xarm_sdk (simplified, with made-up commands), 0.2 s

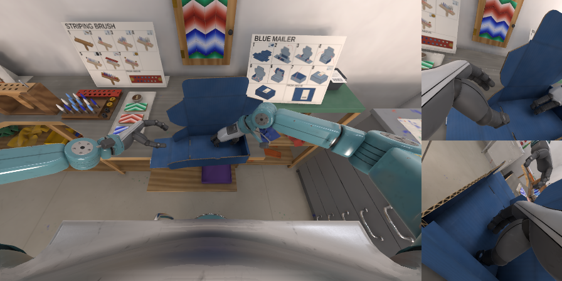R 447 -60 18, 19 3 -98, -9 100 2, 48, tips 15 15 124, 21 78 125, 4 79 125. L 417 173 118, 8 -84 -53, -100 -9 -1, 62, tips 15 -9 125, 21 -85 125, 4 -88 125. Base. Head 0 57. Camera 125 0 540, 54 0 -84, 0 -100 0
right.set_servo_cartesian([446.5, -59.7, 18.5, 179.0, 11.0, -175.3])
right.set_gripper_position(429)
right.move_thumb(15.2, 15.1, 124.4)
right.move_index(21.2, 78.2, 125.5)
right.move_middle(4.3, 78.9, 125.3)
left.set_servo_cartesian([416.9, 173.1, 117.7, -178.8, -58.0, -86.0])
left.set_gripper_position(550)
left.move_thumb(15.1, -9.4, 124.8)
left.move_index(20.8, -85.1, 125.3)
left.move_middle(4.1, -87.8, 125.3)
base.move(0.0, 0.0, 0.0)
head.move(0.1, 57.2)

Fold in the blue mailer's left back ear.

right.set_servo_cartesian([446.6, -61.1, 5.3, 180.3, 10.8, -175.1])
right.set_gripper_position(480)
right.move_thumb(14.4, 15.4, 124.4)
right.move_index(21.1, 90.1, 126.4)
right.move_middle(4.4, 79.1, 125.3)
left.set_servo_cartesian([419.7, 142.1, 136.7, -179.9, -58.2, -85.6])
left.set_gripper_position(526)
left.move_thumb(15.1, -7.4, 124.8)
left.move_index(20.8, -86.1, 125.3)
left.move_middle(4.1, -85.7, 125.3)
base.move(0.0, -0.1, 0.0)
head.move(0.2, 57.2)
